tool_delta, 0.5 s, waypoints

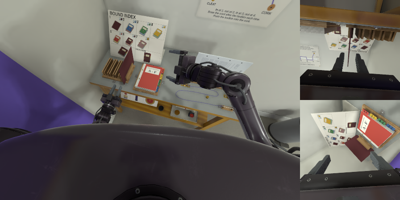R 99 426 382, -50 50 71, -5 80 -60, 110. L -207 624 378, 27 -1 96, -96 0 27, 30. Base. Camera 706, 0 91 42, 100 0 0

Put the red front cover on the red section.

R500500500 L499497577500500500500 B500500500
